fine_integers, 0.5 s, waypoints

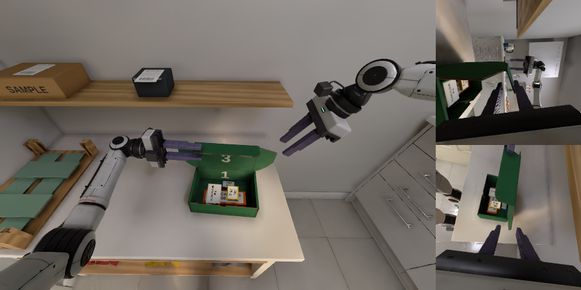R 521 -221 1018, 15 41 -90, 99 -8 13, 44. L 513 66 996, -9 -100 0, 11 -1 99, 32. Base. Head 0 44. Camera 152 0 1375, 72 0 -69, 0 -100 0
52121,-22075,101776,-20910,-19759,-5963,4371,51334,6609,99594,15730,192,-1567,3194,0,0,0,13,7666

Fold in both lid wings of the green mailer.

52114,-22081,101768,-20917,-19758,-5967,4371,52214,12499,100634,16914,-1816,-1448,3494,0,9,3,18,7666
